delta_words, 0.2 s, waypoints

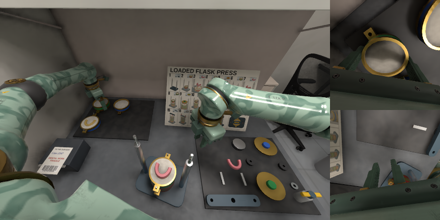R 131 405 238, 1 100 -1, 38 -1 -93, 27. L -385 504 545, -1 100 0, 67 0 -74, 92. Base. Camera 537, 0 72 70, 100 0 0

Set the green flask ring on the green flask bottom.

R up 1 L right 37 up 55 near 11 tipaway 1 cw 1 close 10 B500500500
